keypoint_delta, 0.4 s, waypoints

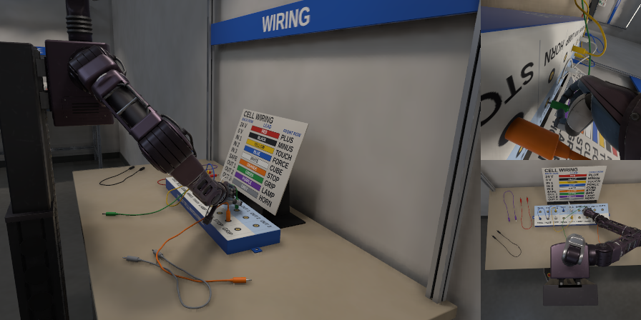R 7 414 1058, 79 46 41, -46 -1 89, 1, tips 10 29 90, 16 47 91, 6 38 53, -9 37 46, -19 36 42. Base. Camera 481, 1 25 97, 100 -3 0

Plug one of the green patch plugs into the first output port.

R500512498498501504502502496t505518490i504483488m500499501r500499500l500500500 B500500500
